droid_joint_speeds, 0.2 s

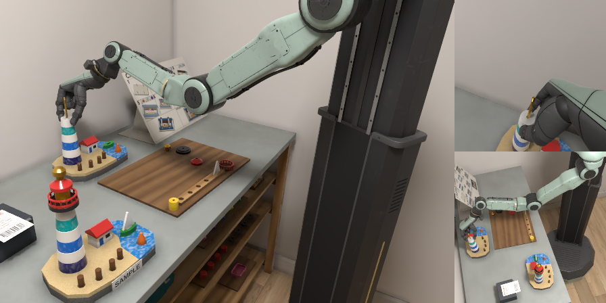R joints 68 45 59 26 -68 -1, 487 -660 187, 36 19 -91, 50 -87 2, 18, tips 20 29 149, 20 80 151, 8 54 76, -14 51 67. Torso joints 702. Base. Camera 692 549 634, -51 -74 -43, -84 54 6

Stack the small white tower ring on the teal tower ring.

[0.00, 0.00, -0.01, 0.00, 0.00, 0.00, 0.50, -0.010, -0.185, 0.003, -0.011, 0.176, 0.002, 0.000, -0.005, 0.042, 0.000, -0.005, 0.026, 0.000, 0.000, 0.000, 0.00]
